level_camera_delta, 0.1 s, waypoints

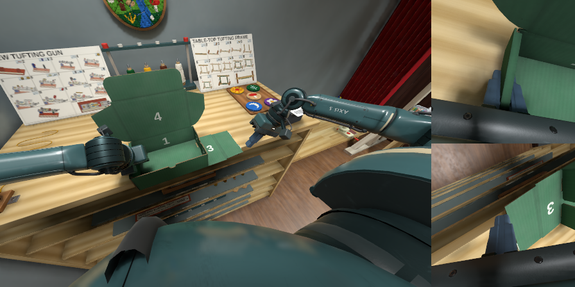R 129 390 386, -50 87 -4, -83 -49 -28, 0. L -279 401 308, -23 82 53, 91 -1 41, 9. Base. Camera 427, 0 71 70, 100 0 0

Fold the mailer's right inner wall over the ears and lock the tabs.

R500505499504496500500 L497508502500499500498 B500500500
